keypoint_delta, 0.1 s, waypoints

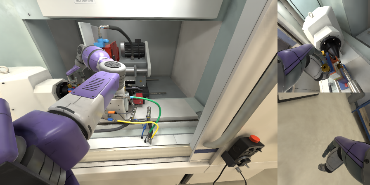R 331 818 -270, -32 88 -36, 90 39 16, 13, tips 14 27 125, 15 67 125, 6 44 74, -10 40 66. L -394 273 553, 0 100 -1, 100 0 10, 27, tips 15 -26 124, 24 -67 125, 7 -68 125, -10 -40 66. Base. Head 37 31. Camera 1457, 0 52 85, 100 0 0

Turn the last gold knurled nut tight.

R499500501505502501497498499t500501500i500500500m500500500r500500500 L500500500494500500508501502t500497500i500504500m500504500r500499500 B500500500 E497500
